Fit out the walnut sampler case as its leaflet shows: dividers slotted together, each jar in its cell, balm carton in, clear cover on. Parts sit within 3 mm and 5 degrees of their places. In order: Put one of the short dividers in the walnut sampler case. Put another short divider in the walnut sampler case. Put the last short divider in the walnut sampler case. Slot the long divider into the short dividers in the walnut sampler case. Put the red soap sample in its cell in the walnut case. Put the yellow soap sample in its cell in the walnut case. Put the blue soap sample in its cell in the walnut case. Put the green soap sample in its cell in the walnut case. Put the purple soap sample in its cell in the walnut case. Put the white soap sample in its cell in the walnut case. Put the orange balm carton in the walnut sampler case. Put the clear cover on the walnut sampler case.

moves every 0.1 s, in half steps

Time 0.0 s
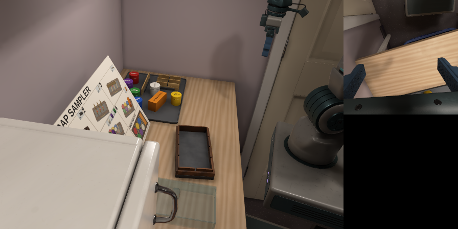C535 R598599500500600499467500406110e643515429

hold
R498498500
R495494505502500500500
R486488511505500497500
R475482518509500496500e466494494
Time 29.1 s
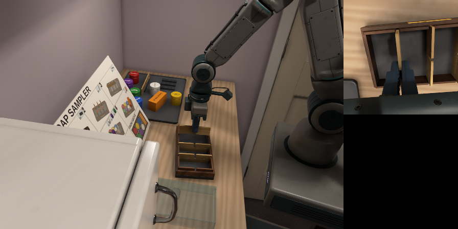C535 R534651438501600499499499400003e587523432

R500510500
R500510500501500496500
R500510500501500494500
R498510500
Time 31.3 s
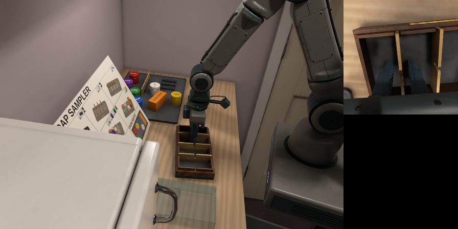C535 R534659439501600499499499400022e581526433

R502476500
R499452504500502500500
R487442524500516502500
R474448549500532502500
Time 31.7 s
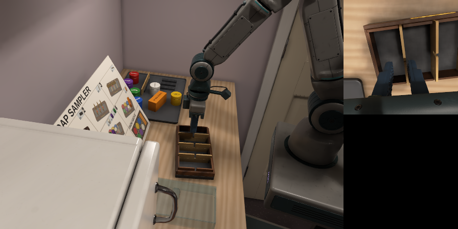C535 R532650442500600500492500400022e586523432

R463462570500540500500
R459474579500542500500
R455482582500542502500
R456486584500542502500
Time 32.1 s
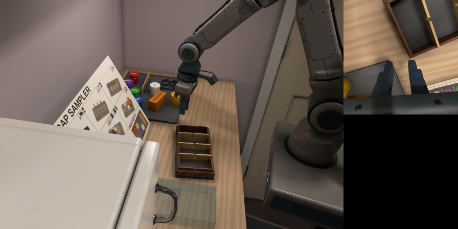C535 R523644459499600500461499408022e585525436

R456488584502542501500
R456492586502542501500
R456494584502540501500
R456496586502540501500
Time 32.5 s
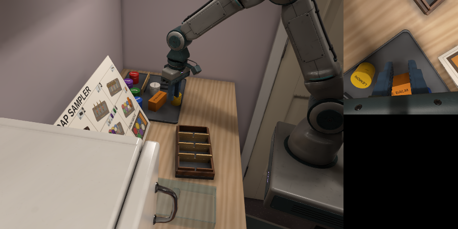C535 R514642477499600501435500424022e578530442

R456496584502542501500
R456498584503542503500
R456500584503542503500
R456500586500542502500
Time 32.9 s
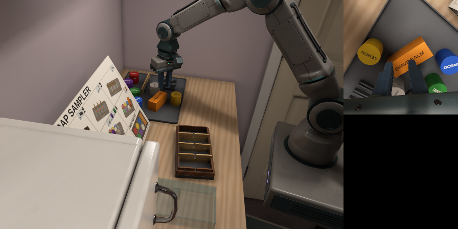C535 R506642492498600503417500444022e569538448

R456502586502540501500
R456504584502540501500
R456506584502542501500
R456508584502542501500
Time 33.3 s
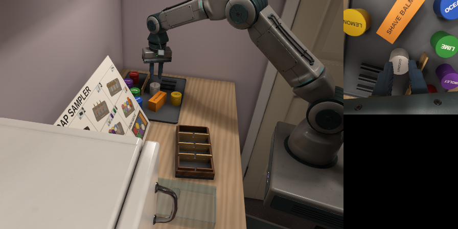C535 R495643513499600505403500476022e560551456

R456512584502540501500
R458514584502540501500
R461518573502536501500
R468520559502530501500
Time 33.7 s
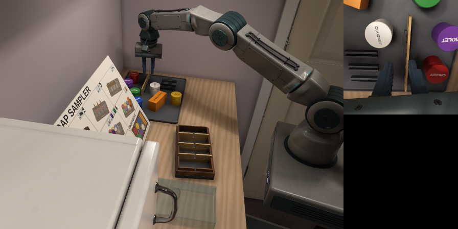C535 R486646529501600506400501504022e552572467

R480520537502522501500
R490518521502514500500
R496510507
hold
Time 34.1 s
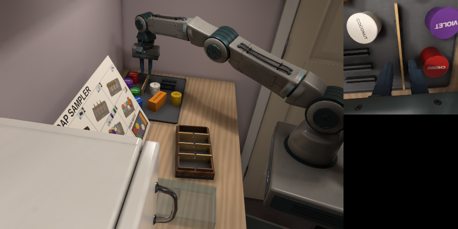C535 R484649533502600507401501513022e551586473

R500498500500500502500
hold
hold
R497522486
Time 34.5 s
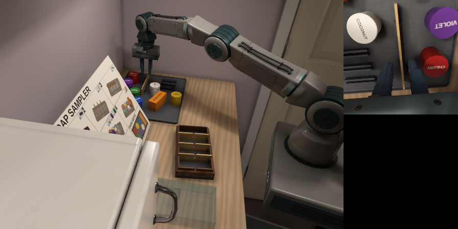C535 R484650533501600507401500513022e551585472

R496544474
R496552474
R497546486
R501532496
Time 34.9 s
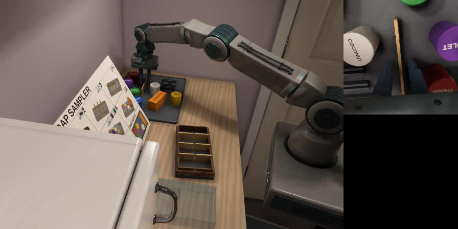C535 R484659529501600507401500513022e549583469

R500518498
hold
R500502500
R500500502500500500478
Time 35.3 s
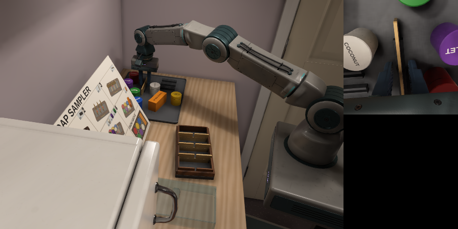C535 R484661529501600507401500513022e549584469

hold
hold
hold
hold
hold
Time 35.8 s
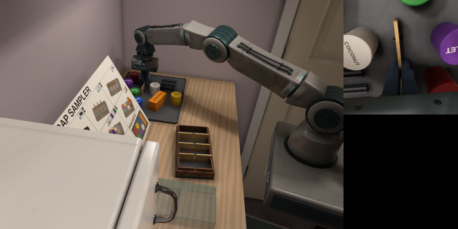C535 R484661529501600507401500513003e549584469

R500476500
R501450496
R508426482
R518422463
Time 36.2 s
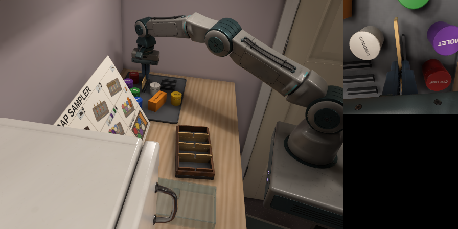C535 R485650526501600507401500513003e550578467

R528434436500498500500
R539456413500496498500
R544470399500496498500
R546478397
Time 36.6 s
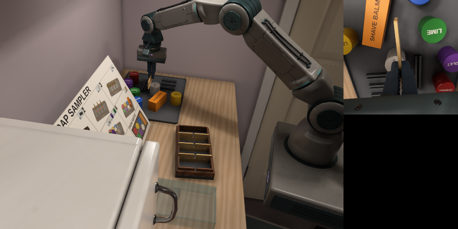C535 R493641508501600507401500510003e556555453

R548484397500498498500
R546488397500496498500
R546490397
R546492397498498500500
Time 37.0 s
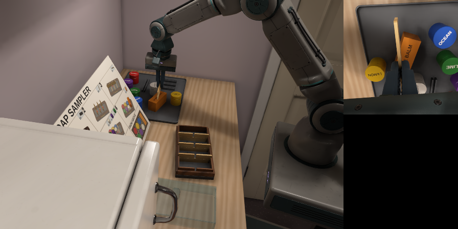C535 R503639486501600507400500508003e564539439

R546494397498498500500
R546496397500496498500
R546500395500496498500
R546500395
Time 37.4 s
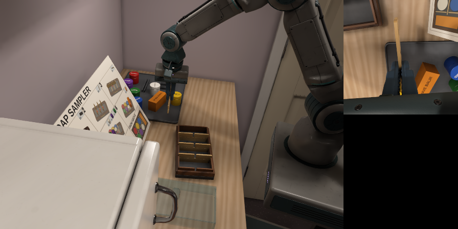C535 R513638463500600507400500506003e575529428

R546502397500498500500
R546504397500496498500
R546508395
R546510395498496500500
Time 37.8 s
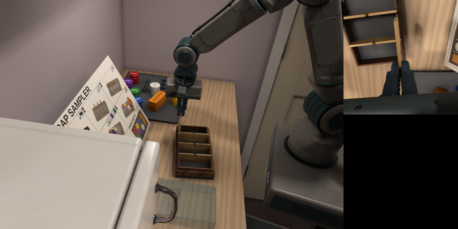C535 R523640441501600507400501504003e584523419

R546512397
R547516401500498500500
R539522413500498498500
R530526427
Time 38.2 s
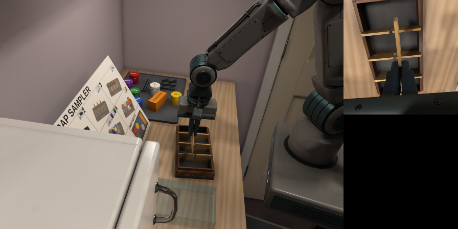C535 R532643421501600507400500502003e591521413

R520526454500498498500
R511522477500498500500
R504514491
hold
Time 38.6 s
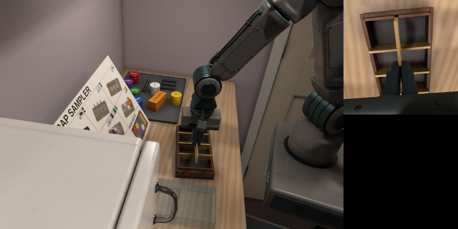C535 R534647417501600507400501501003e590521410

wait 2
R500502502
R500506502
R500510502
R500510502
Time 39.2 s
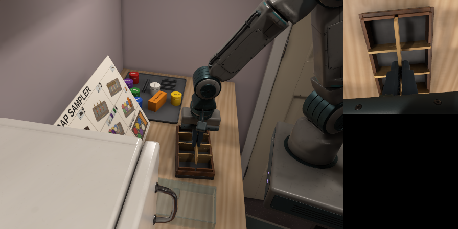C535 R534649417501600507400501501003e589522410

R500510502
R500510500
R500512500
R500510500
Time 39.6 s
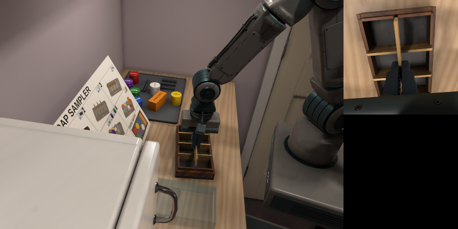C535 R534651417501600507400501501003e587523409

R500510500
R500512500
R500512500
R500510500
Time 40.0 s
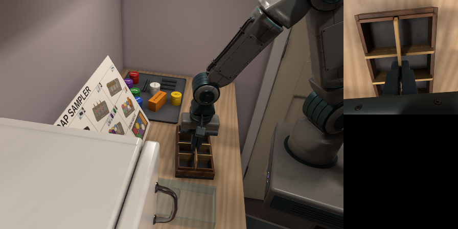C535 R534653417501600507400501501003e585524409

R500510502
R500510502
R500510500
R500512500
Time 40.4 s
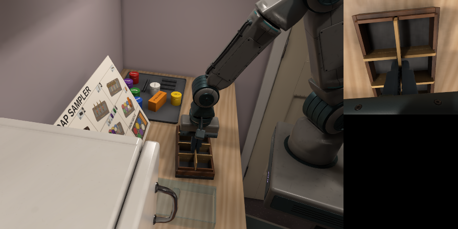C535 R534655417501600507400501501003e584524409

R500516502
R500514502
R500508500
R500510500
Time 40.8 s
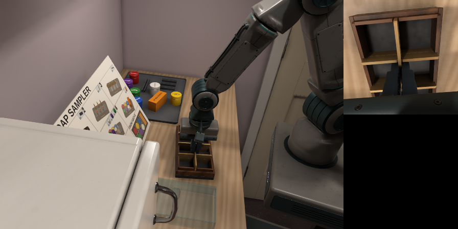C535 R534658417501600507400501501003e581526408

R500508500
hold
R500502502
hold
hold
R500500500
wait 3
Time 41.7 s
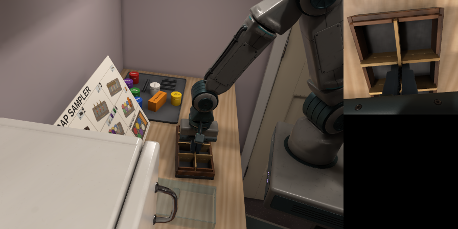C535 R534659417501600507400501501003e581526408

R500500500500500500519
hold
hold
hold
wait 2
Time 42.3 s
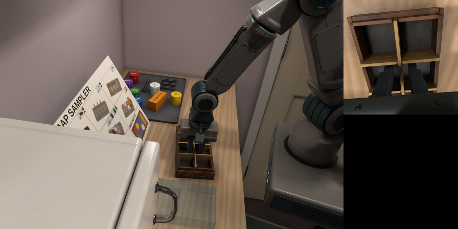C535 R534659417501600507400501501022e581526408

R500478502
R499456506
R485444532502494501500
R469448563504488501500
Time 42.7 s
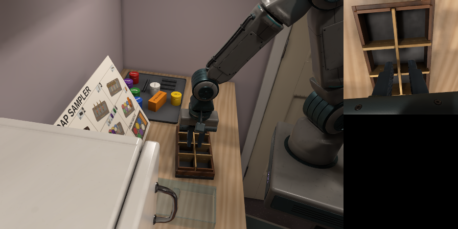C535 R532650421500600508400500498022e586523410

R456460584506484499500
R452474595506484499540
R449482600506484501540
R449486600507484503529
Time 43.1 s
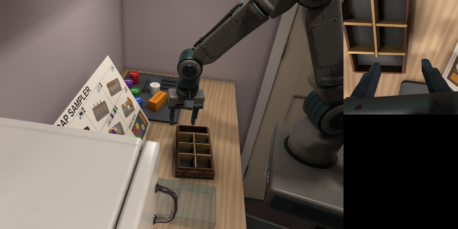C535 R521644442499599512401501486063e583524417

R449490600507484503500
R449492600508484500500
R449492600509484502500
R449494600507484503500
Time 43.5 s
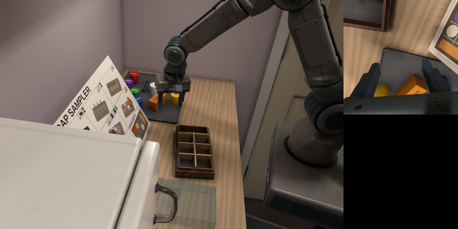C535 R511642463496598517403501474063e576528424

R449496600507484503500
R447498600507484503500
R447498599507484503500
R449498600505484503500
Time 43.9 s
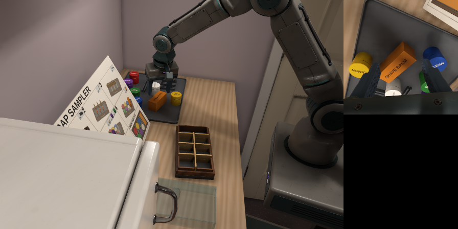C535 R499642484493598520407501463063e568535434

R449500600505484505500
R449500598507484504500
R449502598507484504500
R447504599507484504500
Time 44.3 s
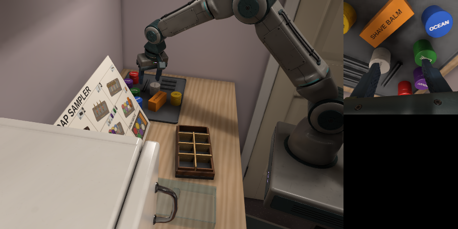C535 R488642505488597523412500452063e562544447

R447504600505484505500
R449506598505484503500
R449508598507484504500
R448512596507484504500
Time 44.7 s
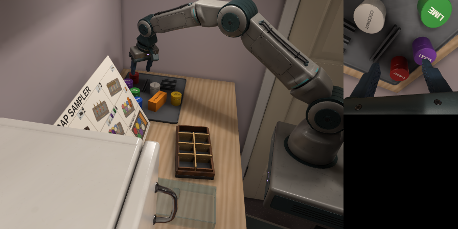C535 R477644526483595525418500442063e556559460

R454514585505484505500
R463518570503488505500
R474518547503492503500
R485516526502494501500
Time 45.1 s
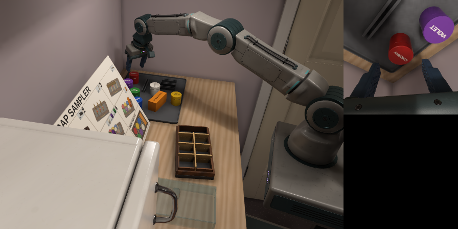C535 R470647540479594525423500436063e552578472

R492510510
R499502502
hold
hold
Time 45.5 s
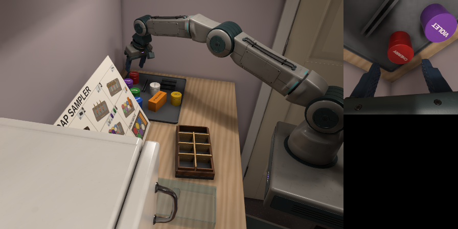C535 R470648540478594525424500435063e552581472

R498514500
R498530500
R498536500
R500530500
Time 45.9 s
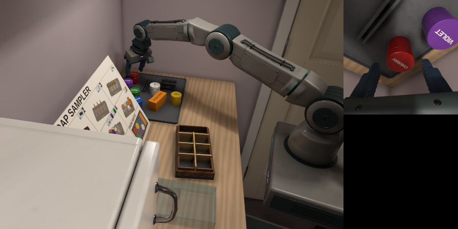C535 R470654540478594525424500435063e551584473

R502522500
R500512500
hold
hold
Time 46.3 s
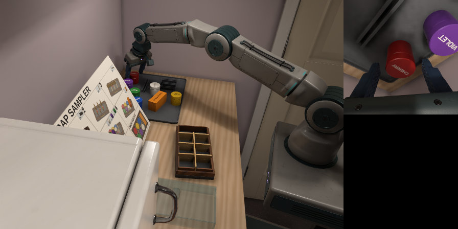C535 R470656540478594525424500435063e551585473

R500500500500500502476
hold
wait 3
R500500500500500500493
R500500500500500500504
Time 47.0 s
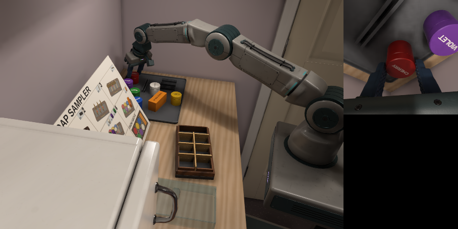C535 R470656540478594526424499435044e551584473

hold
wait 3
R500476500
R503450495
R511428477
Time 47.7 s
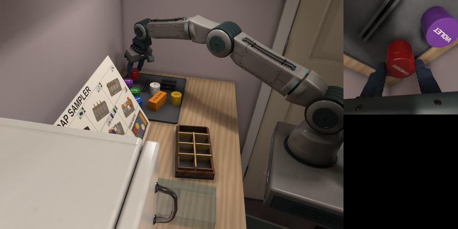C535 R470650540478594526424499435044e552581472

R520422454
R529430430
R537446411500498498500
R541460402
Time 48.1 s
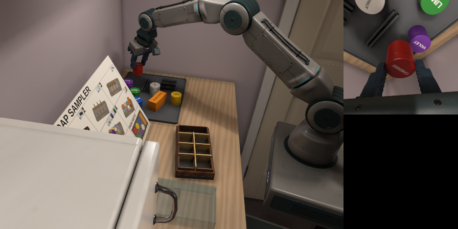C535 R475638526477594526424499435044e558558462

R543468402500498498500
R544476399
R544480397
R544482397500498500500
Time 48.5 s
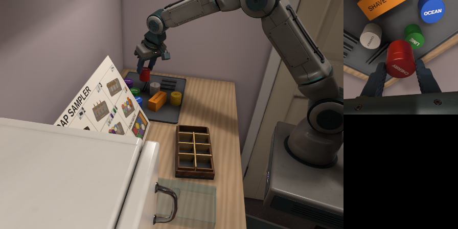C535 R486631502477594526425500434044e566540448

R544486397
R544488397500498498500
R544490395
R544494397
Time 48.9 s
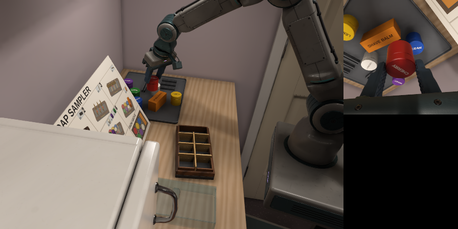C535 R495629480477594526426500433044e576529434

R544496397
R544496397498498500500
R544498395
R544500395500498498500
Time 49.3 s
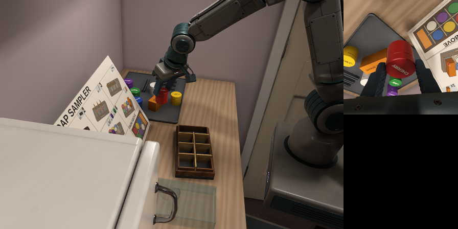C535 R505629458476594525427500432044e586523424

R544504395
R544506395500498498500
R544506397
R544508397
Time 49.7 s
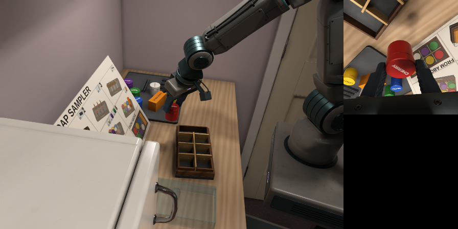C535 R514630436477594525427500431044e595519416

R544514397500498500500
R544518397
R543522400
R537528413498498499500
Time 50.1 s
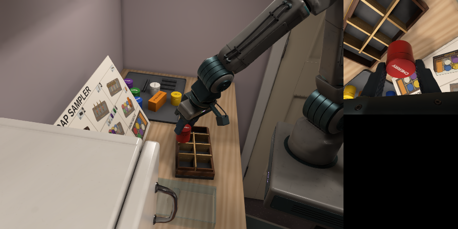C535 R523634415476594525428500431044e600518410

R529532432
R519532457
R509526477
hold
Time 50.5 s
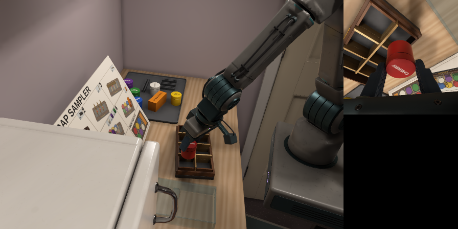C535 R527640406477594524428500430044e598519406

R500504500
hold
hold
R500510502
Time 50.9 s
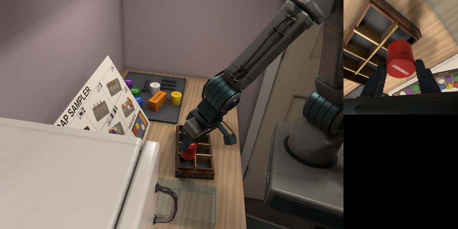C535 R527640406477594524428500430044e597519405

R501520504
R499526502
R498526500
R500528500
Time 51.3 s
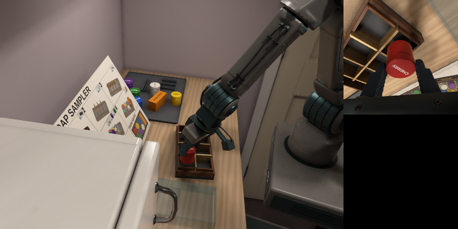C535 R527646407477594524428500430044e594521403

R502530501
R500530502
R500530500
R500524500
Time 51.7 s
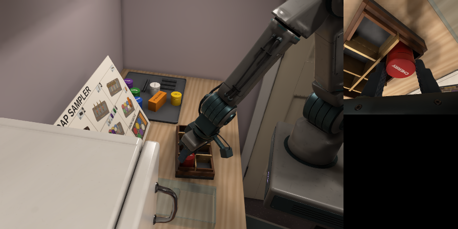C535 R527653407477594524428500430044e589523400

R502516500
hold
R500502500
hold
R500502500500500500500
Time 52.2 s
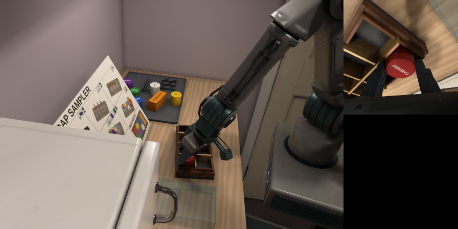C535 R527654407477594524428500430044e588524398

hold
hold
R500502500500500500515
R500502500500500500513
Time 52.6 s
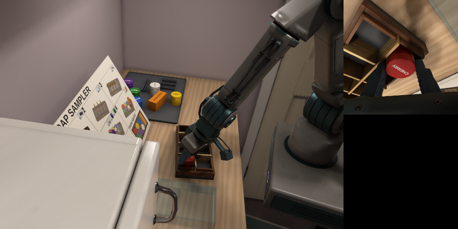C535 R527654407476594524428500430052e588524398

hold
hold
hold
hold
R499480506500500498500
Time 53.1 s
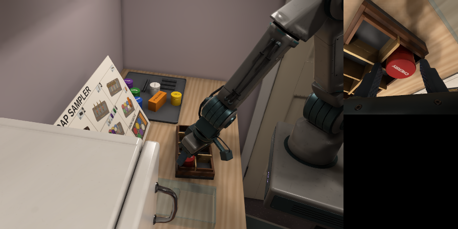C535 R527654407476594525428500430057e588524398

R498458517498500499500
R496452552495500497500
R493460586492498494500
R489472605492498492500
